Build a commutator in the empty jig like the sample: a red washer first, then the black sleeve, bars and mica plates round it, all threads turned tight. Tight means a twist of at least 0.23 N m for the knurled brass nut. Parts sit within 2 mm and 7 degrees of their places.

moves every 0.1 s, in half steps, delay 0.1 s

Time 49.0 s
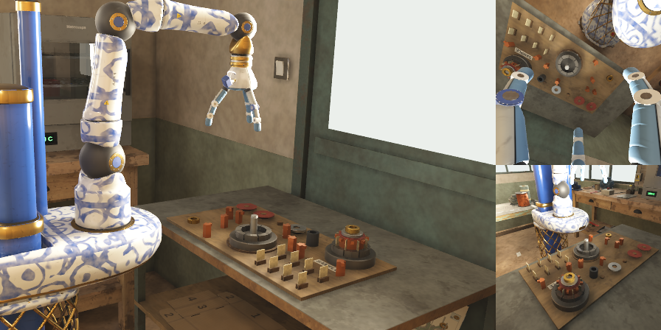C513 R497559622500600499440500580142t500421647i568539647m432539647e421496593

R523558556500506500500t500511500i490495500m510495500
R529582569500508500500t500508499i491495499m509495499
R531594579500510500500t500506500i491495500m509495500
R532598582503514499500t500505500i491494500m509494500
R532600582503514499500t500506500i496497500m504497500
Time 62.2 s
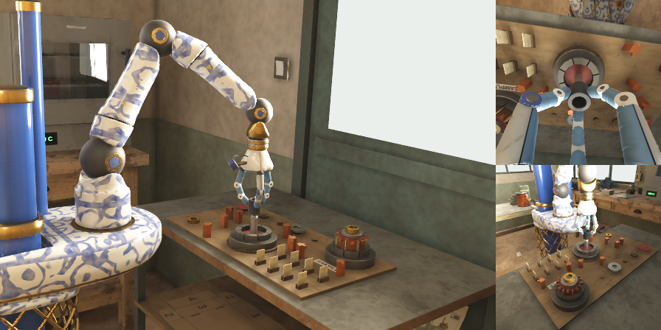C513 R510613619500600499476501597030t500479646i521512646m479512646e443505613

R501504498
R499506497501500498500
R499510497
R499514497503500499500
R500526500
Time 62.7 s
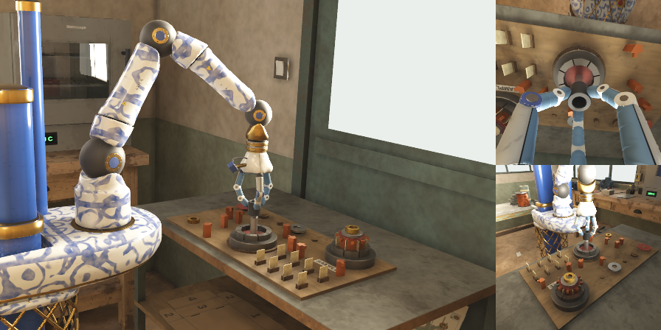C513 R510615619501600500476500597030t500479646i521512646m479512646e443505613

R500536500
R500538500
R500538500e517514517
R500534500
R500530500
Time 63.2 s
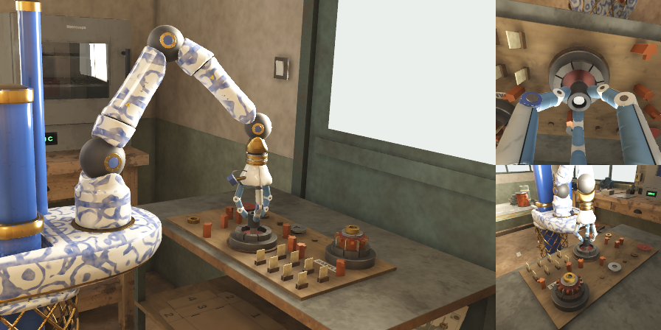C513 R510625619501600500476500597030t500479646i521512646m479512646e448509616

R500524500
R500518500
R500510500
hold
hold
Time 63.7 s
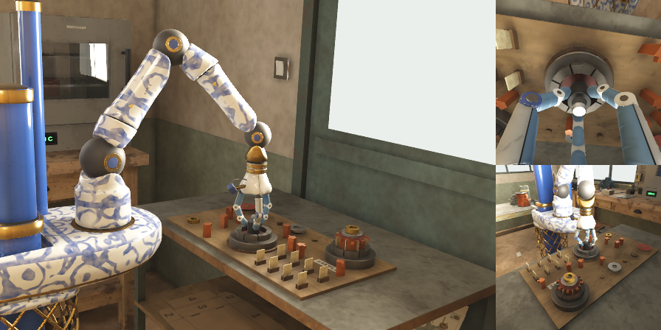C513 R510629619501600500476500597030t500479646i521512646m479512646e450510617

hold
Rt500505498i493496497m507497497
Rt500501500i499500500m501500500
Rt500499500i501500500m499500500
Rt500498500i501501500m499500500
Rt500498500i502501500m499501500
Rt500497500i502501500m498501500
